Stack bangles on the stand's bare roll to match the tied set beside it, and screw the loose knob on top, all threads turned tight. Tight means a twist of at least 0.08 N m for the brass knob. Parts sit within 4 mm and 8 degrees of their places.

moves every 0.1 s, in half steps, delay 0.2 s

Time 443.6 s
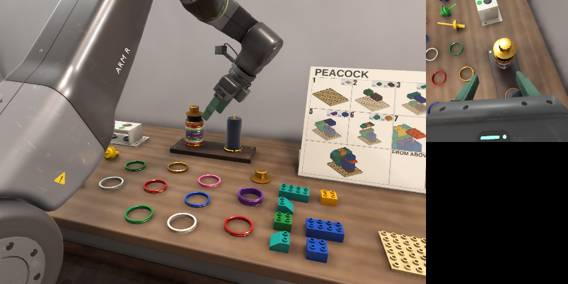C521 R495555444449582526545500589076e479463362

R440528420
R444532418
R446534420
R448536420
R448538420
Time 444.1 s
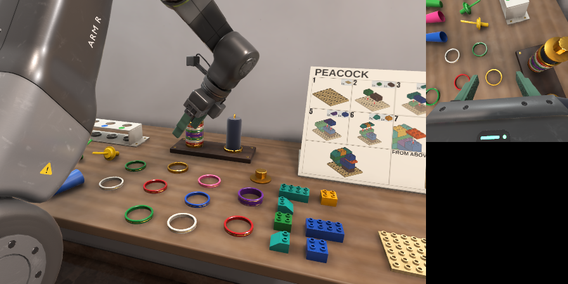C521 R481562425448582526545500589076e471453351

R448538420
R451536425
R462528440
R474520457
R486508479
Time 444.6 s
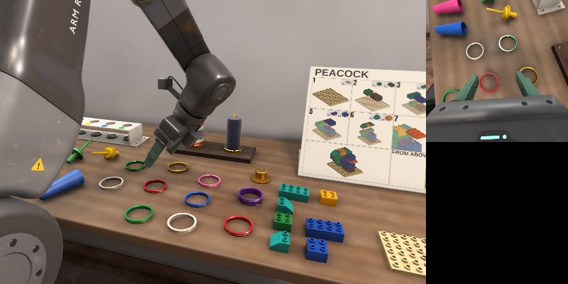C521 R467572404448582526545500589076e467448344

hold
hold
R500500498
R500502498
R500512498
R500526500
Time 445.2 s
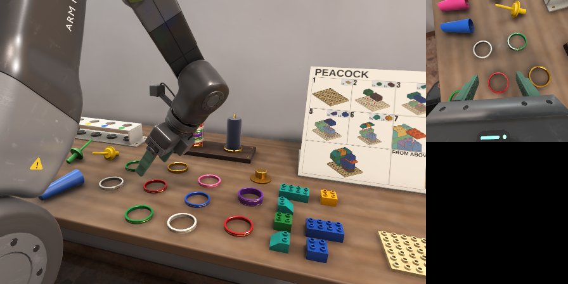C521 R466573403448582525545500590076e467448344

R500542500
R498548498
R498540498
R500528498
R500514498
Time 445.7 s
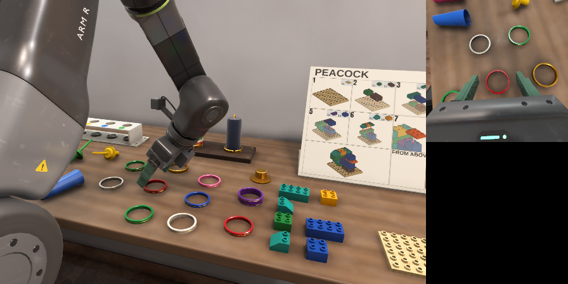C521 R466583403448582525545500590076e470453351

hold
hold
R500498498500502500475
hold
hold
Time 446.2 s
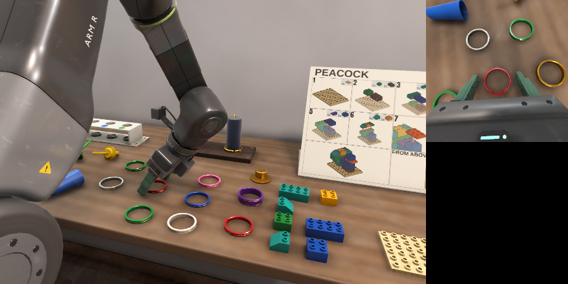C521 R466585403448582526545500589076e471454353

hold
hold
hold
R498498500500500500494
hold
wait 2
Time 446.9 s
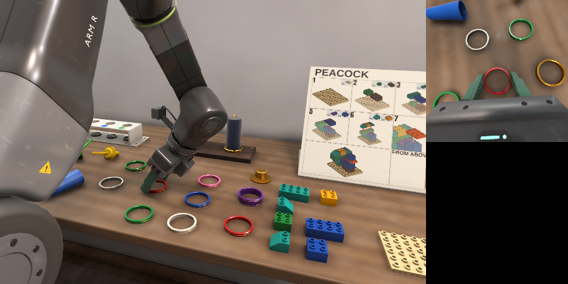C521 R466585403448582526545501589055e471454353

R502478500
R506452505
R515424514
R524408524
R533400533
R538402538
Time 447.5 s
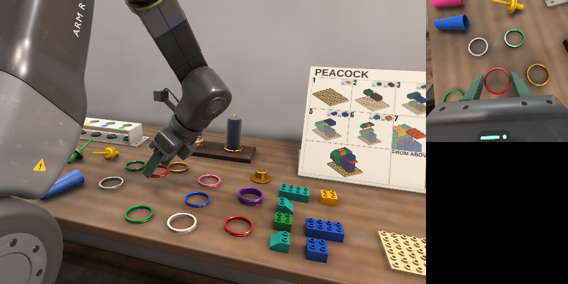C521 R469571406449582526545501589055e467448344

R546412547
R555424556
R564442565
R569458571
R573474576
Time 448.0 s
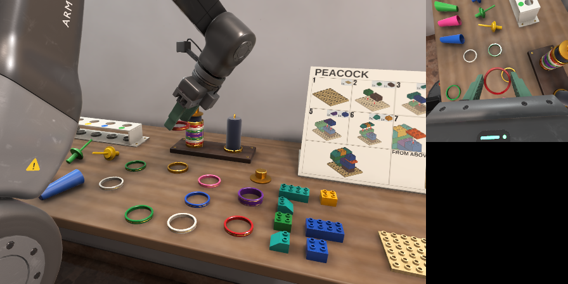C521 R485548422448582525545501589055e469448342

R577484580
R579494580
R577502578
R575510576502500498500
R571516573
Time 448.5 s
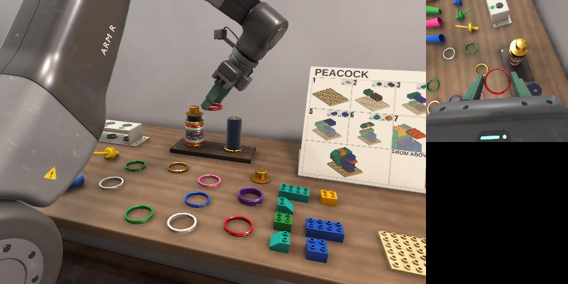C521 R503545441448582525545501589055e481461358

R551524555
R531530533
R513518513
hold
hold
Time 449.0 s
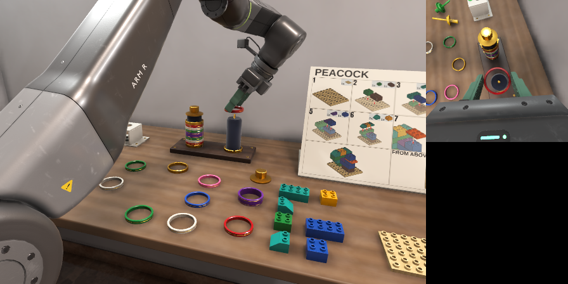C521 R516551454449582526545500589055e490474369

hold
R498516498
R498532498
R500546498
R500550498
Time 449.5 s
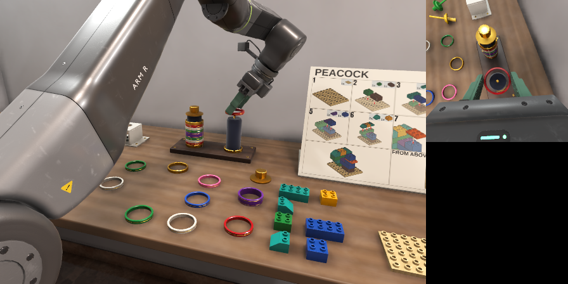C521 R516555454449582526545500589055e490475370

R498558498
R498562498
R498564498
R498562498
R498550498500500500500
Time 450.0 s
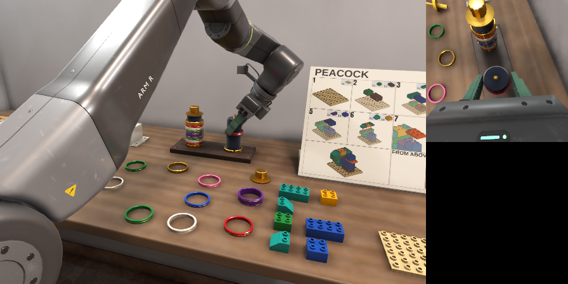C521 R516571454449582526545500589055e493481374

R498532500
R498514500
hold
R498498498
hold
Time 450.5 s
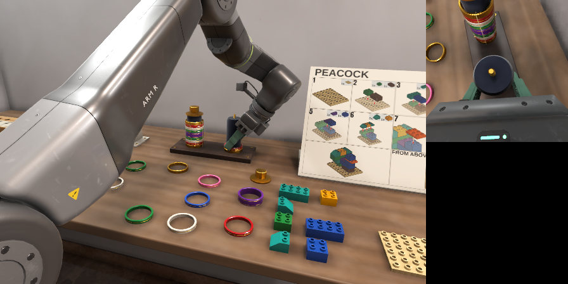C521 R516579454449582526545500589055e494485376

R500498498500500500513
hold
hold
R498498500
hold
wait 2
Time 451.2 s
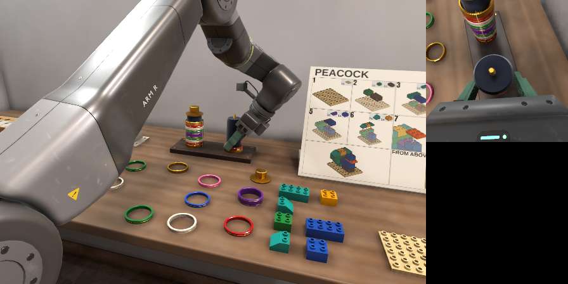C521 R516579454449582526545500589068e494485376

R498478498500500500508
R498454498
R498426498
R497408494500498500500
R491396485500494500500
R486398475500490500500
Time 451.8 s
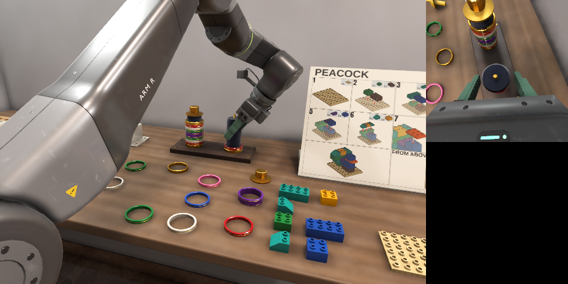C521 R516565454448582525545500589076e492479372

R478406458500484500500
R472422439500476500500
R464454418500470500500
R461486406500466500500
R460510398500464500500
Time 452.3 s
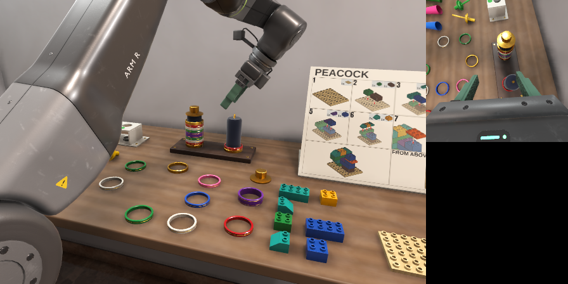C521 R510544440445582516528500596076e486465362

R462524398500464500500
R464534398500466502500
R466540400498466500500
R468542400498466500500
R467544402500466500500
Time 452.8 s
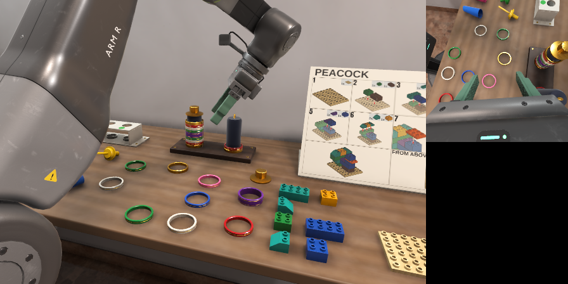C521 R500550414443582498497500600076e481457352

R467546402500468500500
R467546404500468500500
R469546405498468500500
R471546405498468498500
R471546405500468498500
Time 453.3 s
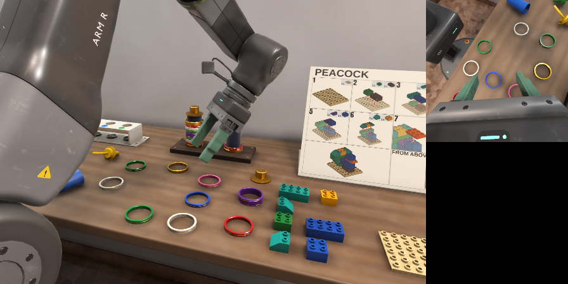C521 R492563388445582481467500595076e477453347

R471542411500470500500
R477532429500478500500
R485522450498484500500
R493512473
R497504490500496500500
